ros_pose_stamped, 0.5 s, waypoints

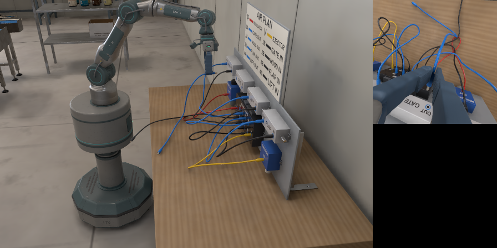R 608 -265 1067, 4 -26 -97, 0 97 -26, 8. Base. Camera 487 -1783 1663, 1 87 -50, 100 -1 -1
pose: {position: {x: 0.6083, y: -0.2652, z: 1.0666}, orientation: {x: -0.003, y: 0.991, z: -0.129, w: 0.020}}
gripper: {position: 0.0078}
base: {forward: 0.0000, left: 0.0000, turn_left: 0.000}

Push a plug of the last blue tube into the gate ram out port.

pose: {position: {x: 0.6768, y: -0.2548, z: 1.0358}, orientation: {x: -0.046, y: 0.990, z: -0.131, w: 0.028}}
gripper: {position: 0.0054}
